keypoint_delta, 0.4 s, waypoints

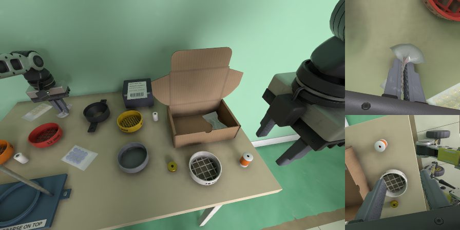R 191 234 154, 1 100 0, 18 0 -98, 52. L -446 409 433, 0 100 0, -95 0 -32, 6. Base. Head 1 45. Camera 425, 0 71 70, 100 0 0

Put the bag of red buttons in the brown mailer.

R500500500 L515419492495499497504500500 B500500500 E501500
